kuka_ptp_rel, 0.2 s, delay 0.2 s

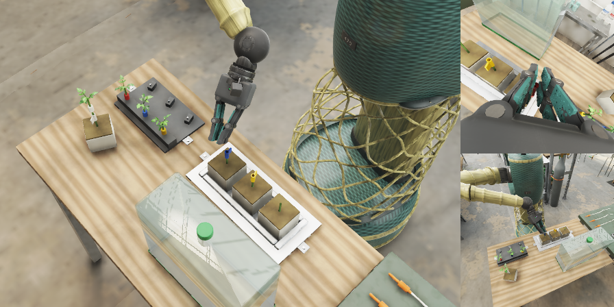R joints 114 32 64 133 43 54 89, 635 75 174, 62 42 -66, 56 -83 0, 10. Torso joints 587. Camera 973 753 1248, -26 -48 -84, -87 49 -1

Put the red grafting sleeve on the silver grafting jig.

PTP_REL {A1 -0.46, A2 -5.11, A3 1.57, A4 -2.33, A5 1.18, A6 1.03, A7 1.12}
GRIP(0.4)
